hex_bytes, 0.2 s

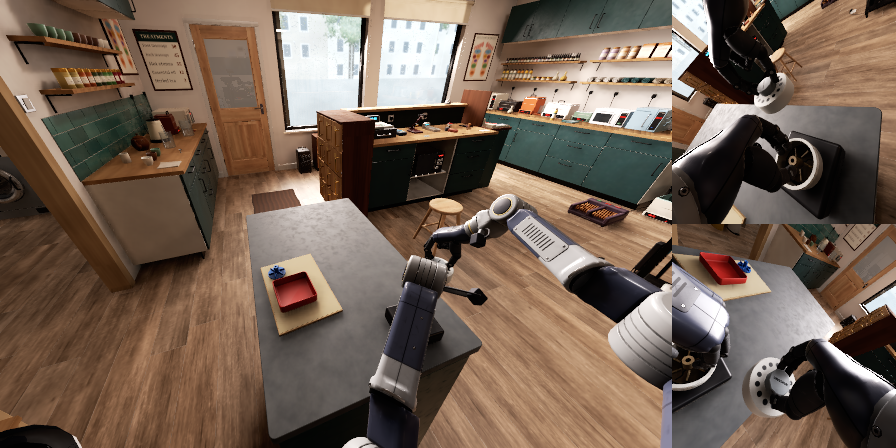R 304 472 526, 0 100 0, -71 0 71, 33, tips 15 22 124, 24 71 125, 7 70 126, -10 43 56, -22 41 51. L 219 525 413, -1 100 0, -39 0 -92, 21, tips 15 -29 124, 23 -64 125, 7 -65 125, -10 -40 66, -21 -39 59. Base. Camera 1488, 0 54 84, 100 0 0

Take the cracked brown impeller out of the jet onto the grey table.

800800800800800800D048008008008008008008008008008008008008008008007FE8077F9800800800C6C800800800800800800800800800800800800800800800800800800
